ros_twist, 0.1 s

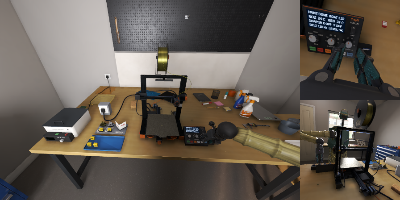R 476 -572 78, 44 -18 -88, -46 -88 -5, 35. Base. Camera 135 -30 699, 81 -28 -52, -32 -95 0

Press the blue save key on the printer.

twist: {linear: {x: -0.021, y: 0.000, z: -0.003}, angular: {x: -0.16, y: 0.04, z: 0.27}}
gripper: {position: 0.035}
cmd_vel: {linear: {x: 0.000, y: 0.000}, angular: {z: 0.00}}
